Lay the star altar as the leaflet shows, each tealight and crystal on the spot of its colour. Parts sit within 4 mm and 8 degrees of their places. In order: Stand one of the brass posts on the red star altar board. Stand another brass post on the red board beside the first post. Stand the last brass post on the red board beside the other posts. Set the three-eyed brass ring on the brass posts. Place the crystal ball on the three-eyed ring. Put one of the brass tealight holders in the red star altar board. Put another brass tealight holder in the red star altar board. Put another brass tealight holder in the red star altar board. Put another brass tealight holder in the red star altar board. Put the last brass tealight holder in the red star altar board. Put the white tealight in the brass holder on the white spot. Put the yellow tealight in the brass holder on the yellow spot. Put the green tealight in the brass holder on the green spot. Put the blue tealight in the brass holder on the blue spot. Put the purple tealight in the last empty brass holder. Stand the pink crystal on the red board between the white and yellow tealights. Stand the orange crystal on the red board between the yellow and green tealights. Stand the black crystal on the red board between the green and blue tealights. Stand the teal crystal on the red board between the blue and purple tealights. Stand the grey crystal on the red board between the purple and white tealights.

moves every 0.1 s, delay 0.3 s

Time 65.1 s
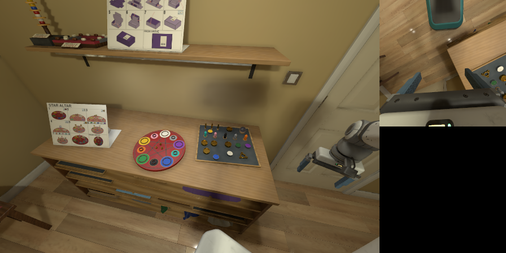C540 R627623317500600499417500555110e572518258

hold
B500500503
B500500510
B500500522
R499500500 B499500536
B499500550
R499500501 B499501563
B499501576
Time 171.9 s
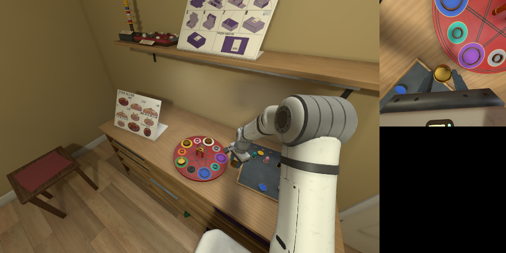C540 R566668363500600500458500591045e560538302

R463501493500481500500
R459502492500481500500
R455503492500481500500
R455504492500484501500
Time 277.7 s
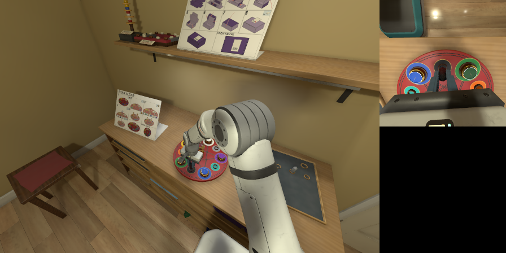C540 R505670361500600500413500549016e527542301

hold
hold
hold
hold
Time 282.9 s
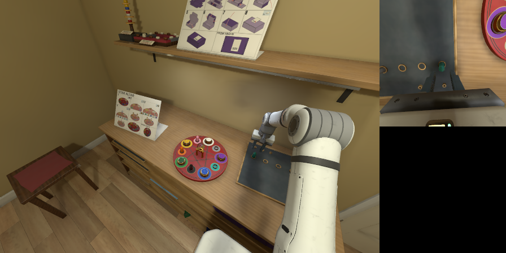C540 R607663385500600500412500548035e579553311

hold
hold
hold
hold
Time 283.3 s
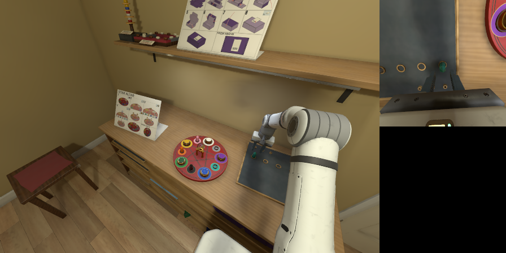C540 R607666385500600500412500548035e580554312

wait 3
R500503500
R500507500
R500514500
R500519500
R500521500
R500519500
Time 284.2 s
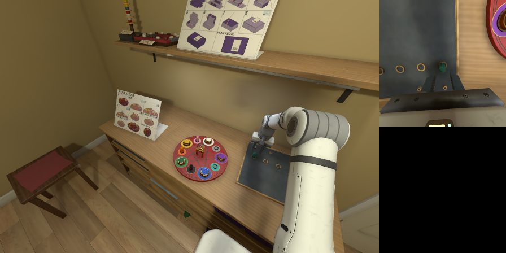C540 R607668385500600500412500548035e580555313

R500514500
R500508500
hold
hold
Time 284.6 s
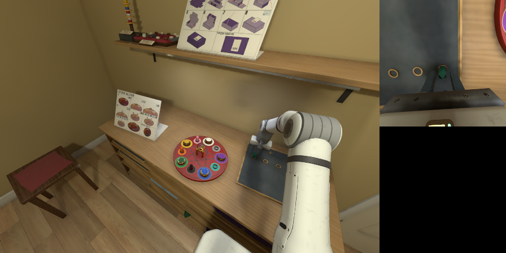C540 R607676385500600500412500548035e581559315

hold
R500500500500500500464
hold
hold
hold
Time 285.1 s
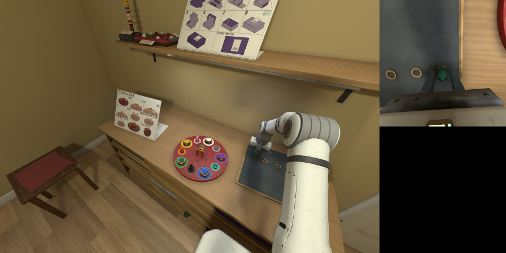C540 R607677385500600500412500548035e581560316

hold
hold
R500498499
R500494499
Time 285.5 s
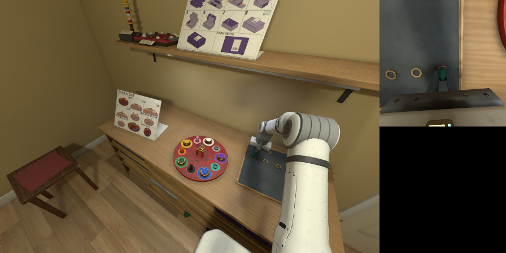C540 R607677385500600500412500548017e581560316

R498488499
R494481498
R484477495
R471477491
R459481488
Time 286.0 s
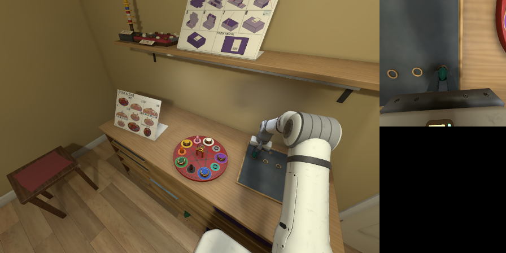C540 R607675385500600500412500548016e581559315

R451486485
R447490484
R445494483
R444497483
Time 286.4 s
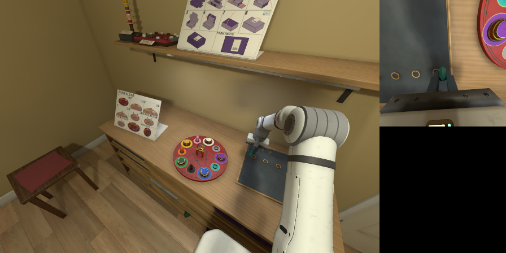C540 R597667382500600500412500548016e575550311

R444499483500501501500
R445501484
R446503484
R450505485
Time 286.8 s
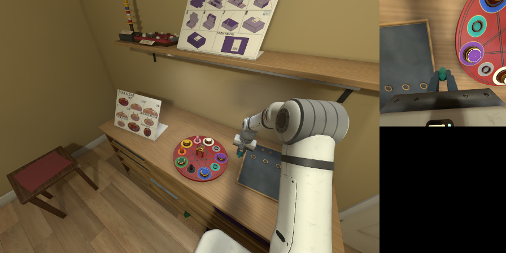C540 R575664375501600500412500548016e563543306

R455506486
R463508489
R472510492
R483511495
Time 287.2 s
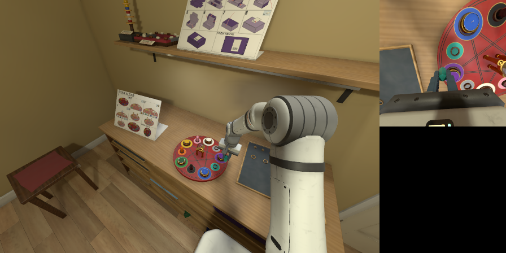C540 R554665369500600500413500549016e553539303

R493510498
R499507499
R500504500
R500501500
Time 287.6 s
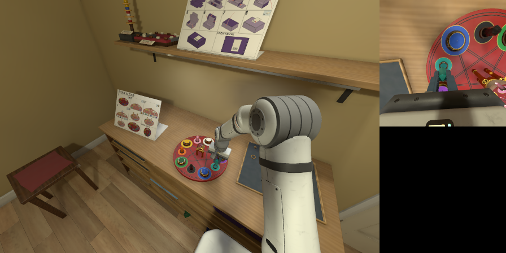C540 R542668365500600500413500549016e547539303

hold
hold
hold
hold
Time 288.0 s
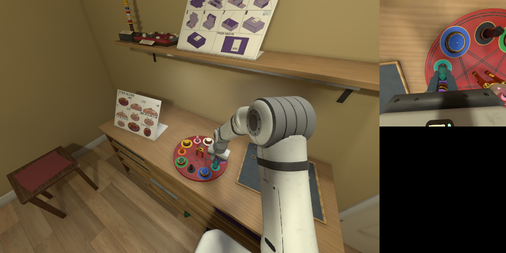C540 R542670365500600500413500549016e546540304

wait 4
R500500500
R500501500
R500503500
R500505500
R500506500
R500506500
R500505500
R500505500
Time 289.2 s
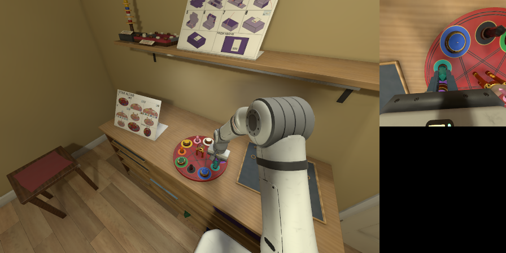C540 R542672365500600500413500549016e546541305

hold
hold
hold
R500500500500500500519
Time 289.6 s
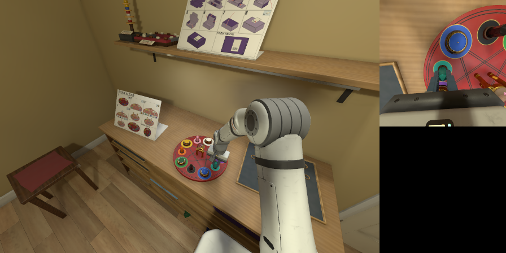C540 R542674365500600500413500549016e546542306

hold
hold
hold
hold
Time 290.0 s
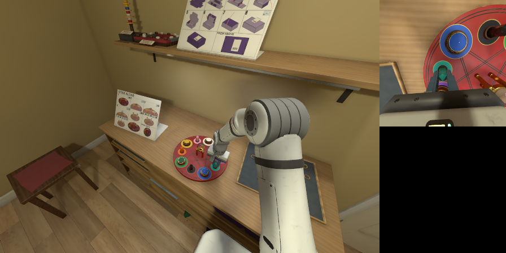C540 R542674365500600500413500549023e546543306

hold
R500498500
R500494500
R500486500
R500477499
R507471499
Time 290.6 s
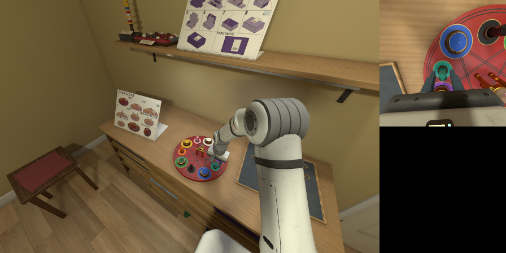C540 R542674365500600500413500549035e546543306

R520470498
R536474498500499500500
R549480497500498500500
R556487496500497500500
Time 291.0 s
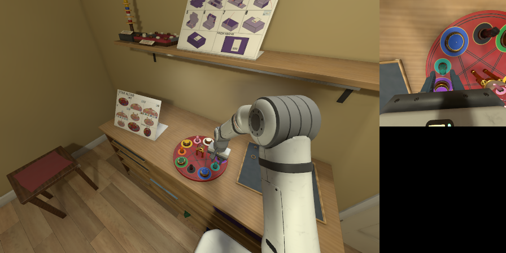C540 R542666365500600500413500549035e547538302

R559491496499496500500
R560494496500494499500
R560495497500493499500
R560496496500493499500
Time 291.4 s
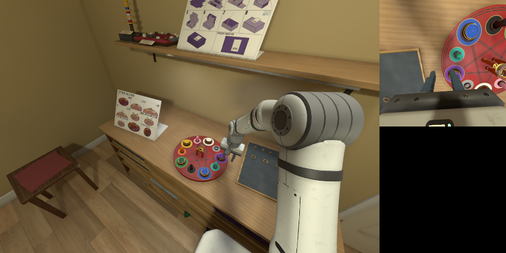C540 R560658364499600501412499547035e556534297

R560497497500492499500
R560499496500492499500
R559500496500492499500
R559501496500492499500
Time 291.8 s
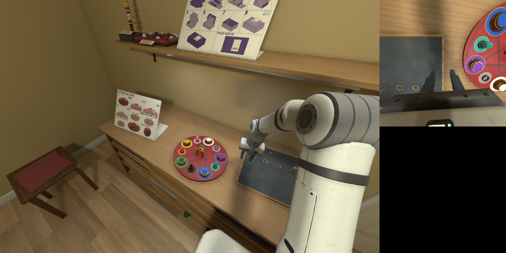C540 R584656363499600500408499539035e567534295

R559501497500492499500
R560502496500493499500
R560503496500493499500
R559504496500494500500
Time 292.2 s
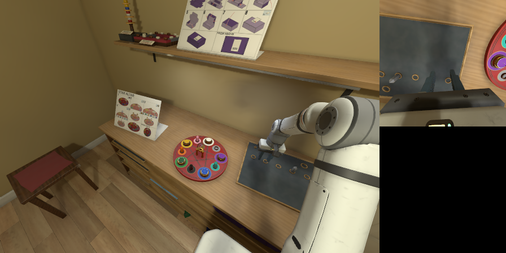C540 R607656361500600500404500528035e578537295

R558506497500495500500
R555507497500496499500
R550509497
R539511497500499499500
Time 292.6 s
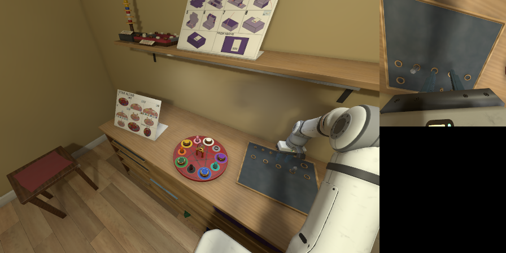C540 R631657360500600500402499518035e590543296

R529514498
R517514499
R507511500
R501507500
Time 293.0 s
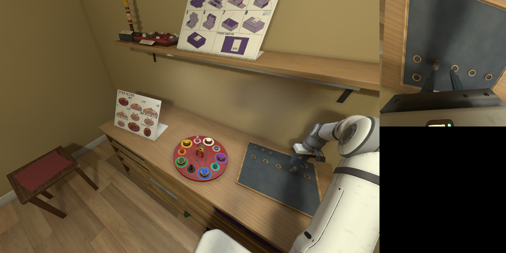C540 R651661358500600500401500514035e601551297

R499504500
hold
hold
hold
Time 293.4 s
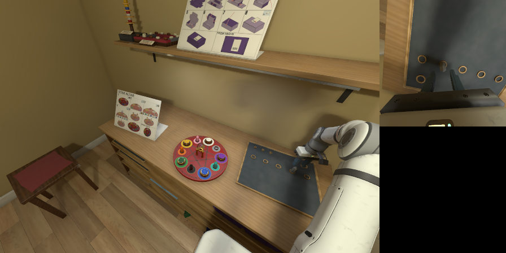C540 R656665358500600500401500514035e604555299

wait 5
R500503500
R500507500500499500500
R500514500
R500519500
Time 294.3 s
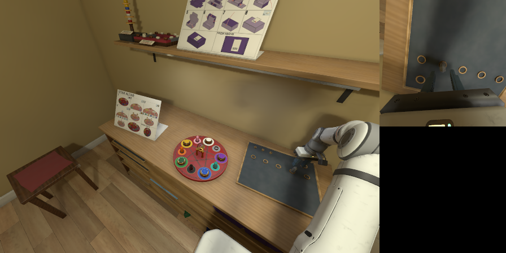C540 R656666358500600500401500514035e604555299

R500521500
R500519500
R500513500
R500508500
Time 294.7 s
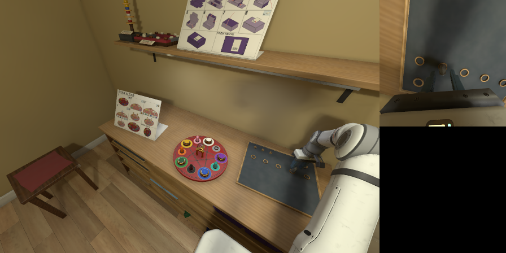C540 R656672358500600500401500513035e606558300

hold
R500501500
hold
hold
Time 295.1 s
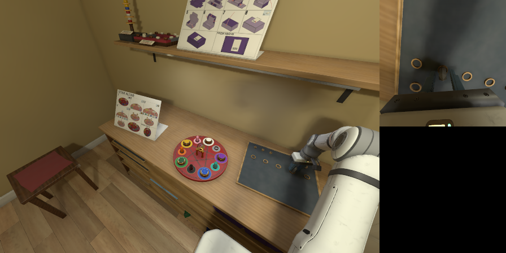C540 R656677358500600500401500513035e607561302

R500499500500500500464
hold
hold
hold
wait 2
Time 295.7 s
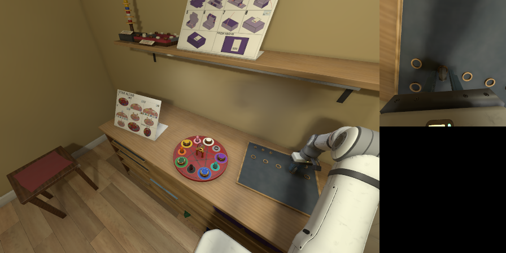C540 R656677358500600500401500513027e607561302

R500498500
R500494500
R498488500
R493481502
R483478506
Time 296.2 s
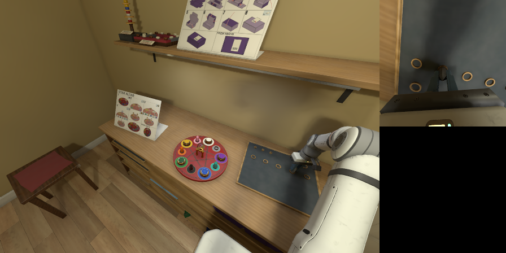C540 R656677358500600500401500513016e607561302

R471478511500501500500
R460481516499502501500
R452484519500503501500
R448488521500504500500
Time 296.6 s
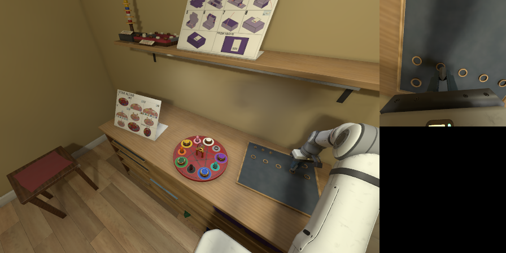C540 R653670359500600501401500514016e604557301

R446490521500505500500
R446492522500506500500
R447495521500507501500
R447496521500507501500
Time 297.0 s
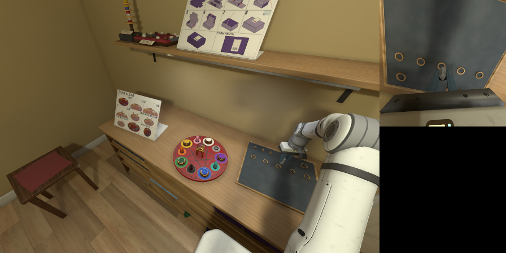C540 R635664366500600500402500518016e594551302

R446497521500507501500
R446498522501507500500
R446499522501508500500
R446500521500508501500
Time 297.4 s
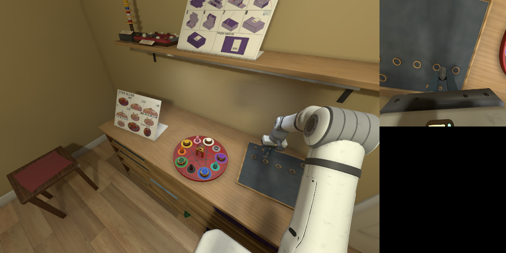C540 R614661375500600500404500526016e582548306

R446502521500508501500
R446503522500507500500
R446503522500506500500
R447504521500505501500
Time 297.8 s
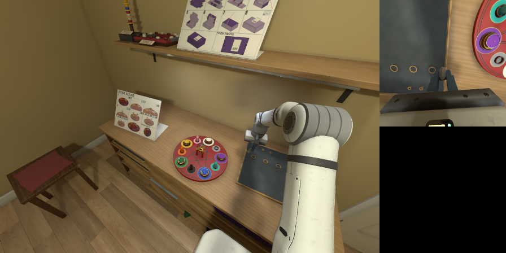C540 R592661384500600500407500537016e572548310

R448506521501505501500
R451508519
R455508518500502500500
R465510514500502500500
